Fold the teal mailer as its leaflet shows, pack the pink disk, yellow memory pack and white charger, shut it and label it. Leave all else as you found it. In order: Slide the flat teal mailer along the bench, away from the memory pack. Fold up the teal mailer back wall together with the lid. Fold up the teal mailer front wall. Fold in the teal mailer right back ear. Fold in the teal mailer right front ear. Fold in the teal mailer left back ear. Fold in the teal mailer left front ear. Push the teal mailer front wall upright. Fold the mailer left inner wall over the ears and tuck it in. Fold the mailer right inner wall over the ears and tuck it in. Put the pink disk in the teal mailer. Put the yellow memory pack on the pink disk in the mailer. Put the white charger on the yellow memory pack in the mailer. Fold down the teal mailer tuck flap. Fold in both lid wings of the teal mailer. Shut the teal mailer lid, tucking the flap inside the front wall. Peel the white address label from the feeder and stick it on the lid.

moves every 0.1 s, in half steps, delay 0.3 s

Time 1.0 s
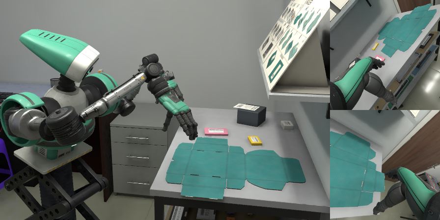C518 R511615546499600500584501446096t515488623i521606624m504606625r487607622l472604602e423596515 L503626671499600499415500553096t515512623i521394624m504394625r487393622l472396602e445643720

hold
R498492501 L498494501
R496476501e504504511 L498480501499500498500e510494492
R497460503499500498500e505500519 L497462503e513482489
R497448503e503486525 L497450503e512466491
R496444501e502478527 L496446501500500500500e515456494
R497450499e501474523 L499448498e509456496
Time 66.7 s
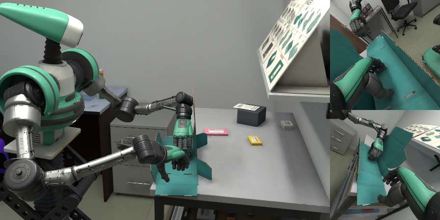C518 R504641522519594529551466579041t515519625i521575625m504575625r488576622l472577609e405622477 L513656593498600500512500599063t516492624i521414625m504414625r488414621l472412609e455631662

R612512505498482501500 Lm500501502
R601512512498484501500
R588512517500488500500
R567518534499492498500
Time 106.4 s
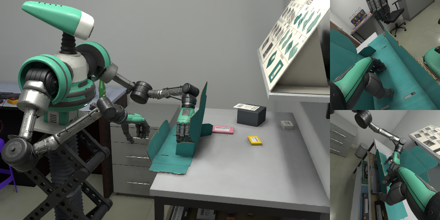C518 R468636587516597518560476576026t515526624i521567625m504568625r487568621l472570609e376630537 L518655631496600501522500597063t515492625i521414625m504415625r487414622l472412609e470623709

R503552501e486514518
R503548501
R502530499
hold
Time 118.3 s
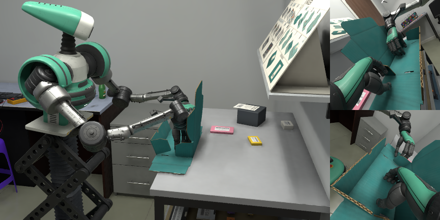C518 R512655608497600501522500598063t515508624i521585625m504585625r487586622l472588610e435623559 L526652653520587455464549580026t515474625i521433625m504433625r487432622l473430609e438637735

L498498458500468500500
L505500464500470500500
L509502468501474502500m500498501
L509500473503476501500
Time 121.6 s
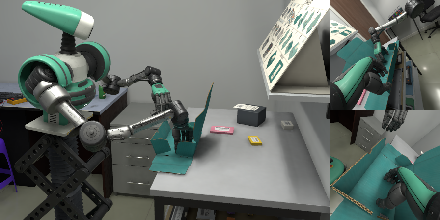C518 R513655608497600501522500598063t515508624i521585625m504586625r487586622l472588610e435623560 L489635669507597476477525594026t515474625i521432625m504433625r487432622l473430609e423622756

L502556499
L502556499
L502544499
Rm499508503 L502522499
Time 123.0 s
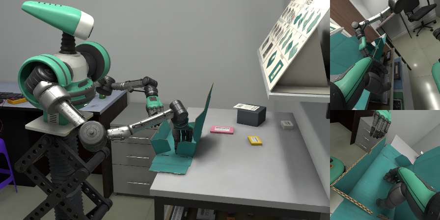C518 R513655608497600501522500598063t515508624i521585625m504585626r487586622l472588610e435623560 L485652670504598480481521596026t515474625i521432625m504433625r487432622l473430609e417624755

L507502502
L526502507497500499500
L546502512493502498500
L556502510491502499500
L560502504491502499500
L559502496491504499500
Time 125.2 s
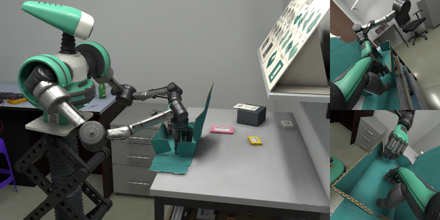C518 R513655608497600501522500598063t515508624i521585625m504586625r487586622l472588610e435623560 L506652645499595469504531595026t515474625i521433625m504433625r488432622l473430609e447633732

hold
Rm499509503
hold
hold
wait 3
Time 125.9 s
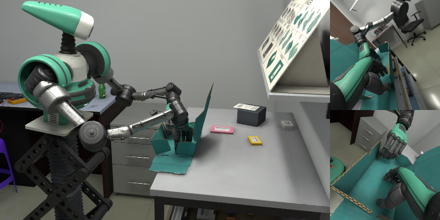C518 R513655608497600501522500598063t515508624i521585625m504585626r487586622l472588610e435623560 L505652644499595469504531595026t515474625i521432625m504433625r488432622l473430609e447633732

Rm499509501
hold
Rt500498500i500503500m498512501r500503500l500502499 L505498502t500502500i500497500m500497500r500498500l500497500
R500510500t500492500i500508500m498519500r500508500l500507497 L517488510500496500500t500508500i499491500m500492500r500492500l500492500
R500500500t500487500i500513500m498527499r500512500l500511496 L530476521498492501500t500513500i499484500m500487500r500489500l500489500
R498472505t500484499i500513500m499533496r500515500l500514494 L533458530498490501500t500517500i499478499m500484500r500484500l500484500
R494444511497502503500t500487499i500510500m500526495r500510500l500510495 L528444534498490501500t500518500i500479499m500482500r500482500l500486499
R490428513497506503500m501502500r500507500 L521436537497490499500t500519500i501484500m500482500r500483500l500486497
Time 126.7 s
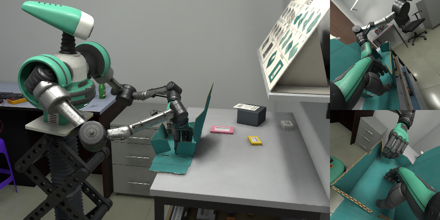C518 R513655607496600500522500598080t515501624i521593625m503599626r487593622l472594607e435623559 L508649647499595469502531595040t515480625i520424626m504426625r488425622l473423609e448632733

R487436511497512503500i500504499m502489502r500505500 L521440541497490499500m500487500r500486500l500491497
R487456511496526506500m501486503 L528452549497488499500l500493497
R488476513494542507500m501492501 L535468557496488500500l500495498
R486486514492552507500 L539478560493486498500m500499500
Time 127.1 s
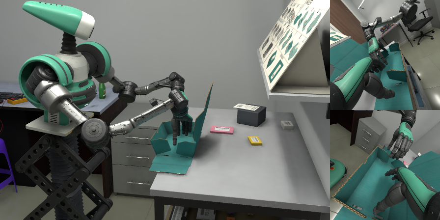C518 R511642610494600498526503596096t515488623i521604625m503615624r487605622l473602604e437620559 L514637655502594467494533594084t515502625i521402625m504404626r487405622l473405607e450628737

R484488515492554507500 L541482561493486498500
R485490517493554509500 L541480559493486498500
R484492515493554509500 L543482554493484498500
R484490515492556507500 L550486539495484498500
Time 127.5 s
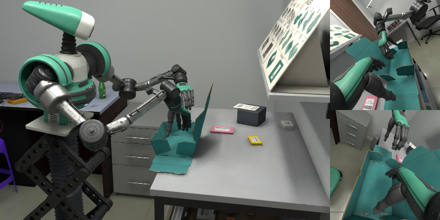C518 R508638613488599496558510581096t515488623i521605624m504607625r487607622l473601604e435621557 L522631667507593463485538591088t515505625i521401625m504402626r487401622l473401605e449625741

R486490514492556507500 L556490521495486498500
R486490514491554510500 L565496502493486498500
R486490514491554510500 L571500489492484497500
R486490514492556507500 L573500482492484497500
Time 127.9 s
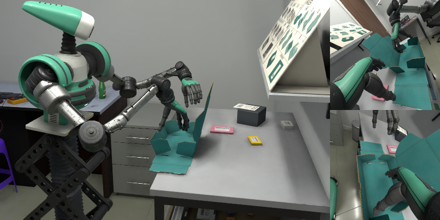C518 R504636616481598497585518550096t515488623i521605624m504607625r487607622l473602604e435623559 L533627676512590459476543587088t515505625i521401625m504402626r487401622l473401605e451624741

R484492515492554507500e519492521 L569498479492484497500
R486500514492548507500e519480505 L560498472495486498500
R489516511494538507500e514476492 L544500465495490498500
R495542504497522503500e498494490 L520500453497494497500
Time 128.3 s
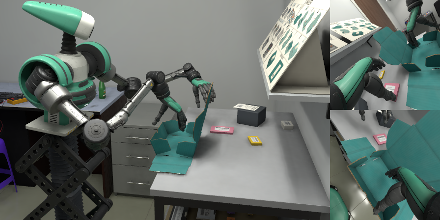C518 R501634619475597500596525515096t515488623i521605624m504607625r487607622l473602604e437622562 L547627673517588456468547582088t515505625i521401625m504402626r487401622l473401605e456624735

R498564501499508503500 L499500442
R497568499 L490498446
R499558498 L488498458
R500544500 L493498477
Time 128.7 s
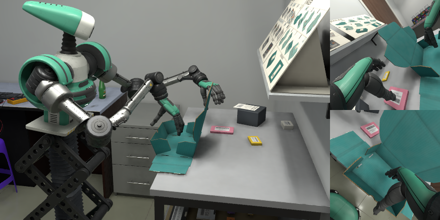C518 R499642621471596502595529492096t515488623i521605624m504607625r487607622l473602604e438621562 L554627663521587455464550579088t515505625i521401625m504402626r487401622l473401605e462624727

R500530500500496500500
R500518496500488500500t501502501
R500514489500478500500t500506503
R500514485500472500500t499509503
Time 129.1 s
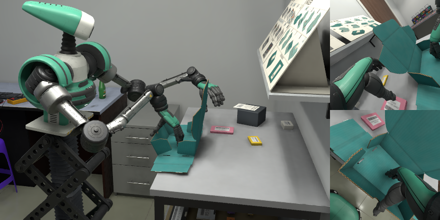C518 R499651620471596502595529493096t515483621i521605624m503607625r487607622l473602603e435624561 L553627657521587455464550579088t515505625i521401625m504402626r487401622l473401605e462625725

R502512484501470502500t496510503m502500501
R500512485499470503500t495510503
R500512485499470503500t494511503
R500512485501470504500t494511503m502501501
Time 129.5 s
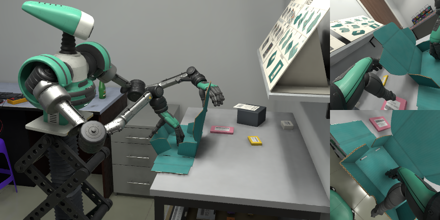C518 R499651618472596497596528509096t519483621i521605624m503605625r487607622l473602603e434623558 L553627658521587455464550579088t515505625i521401625m504402626r487401622l473401605e462625725

R499512486501472504500
R499512486500472504500t498503501
R497512486500470506500t499500500m501502501
R497512486498470507500t499499500
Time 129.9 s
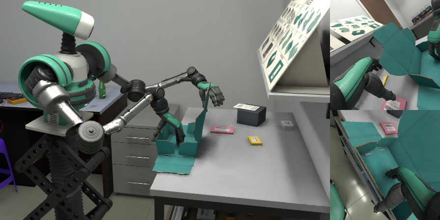C518 R500652615474596492593527527096t514492624i521605624m504605625r487607622l472603603e433622555 L553627657521587455464550579088t515505625i521401625m504402626r487401622l473401605e462625725

R497512486498472507500t500498500
R496512491498482507500t500497499m501501502
Rt500497499
Rt500498499
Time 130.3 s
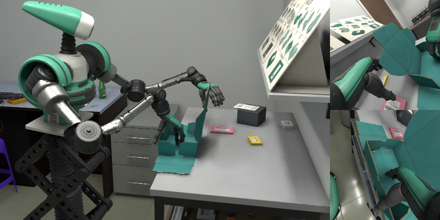C518 R500652612477596486584527547096t513492624i521605624m504607625r487607622l472603603e432621552 L553627657521587455464550579088t515505625i521401625m504402626r487401622l473401605e462625725

Rt500498500m502500501
Rt501499500
Rt501499500 L490502502500498500500
L471502507500496500500
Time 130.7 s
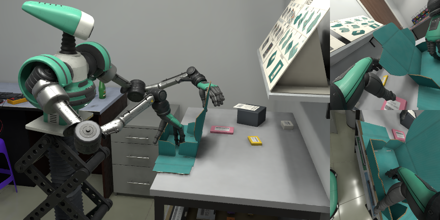C518 R500651612478596486583526549096t514489623i521605624m504607626r487607622l472603603e431621552 L553627657521587455464550579088t515505625i521401625m504402626r487401622l473401605e462625725

L459500512
R496514500m501500500 L460500514498496501500
Rm501499500 L468500511
L476500505501500502500
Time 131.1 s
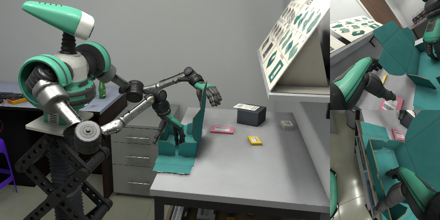C518 R500651612478596486583526549096t515488623i521605624m504607626r487607622l472603603e431621552 L547627659523587455462550578088t515505625i521401625m504402626r487401622l473401605e458627729

L485500506
L491502510
L502502516
L513502523
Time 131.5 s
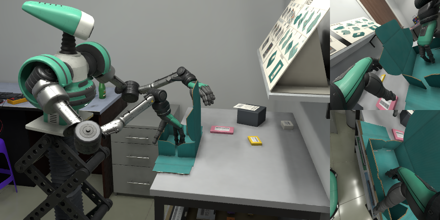C518 R500652612478596486583527549096t515487623i521605624m504607625r487607622l472603603e431621552 L542627661522587455461550577088t515505625i521401625m504402626r487401622l473401605e453628733

Rm502498502 L515500533
L510500541
L496500551500498500500
L480502559499494498500
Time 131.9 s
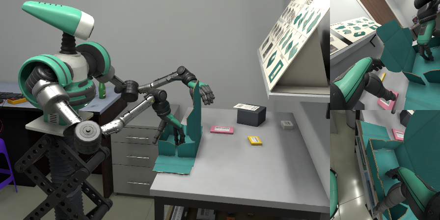C518 R500652612478596486583527549096t515487623i521605624m504607625r487607622l472603603e431621552 L543627666522587455461550577088t515505625i521401625m504402626r487401622l473401605e453627735

L460500546497482497500
Rt499501500m501498501 L439498513496466495500
L427502488493456492500
L425510480489452489500e383542503
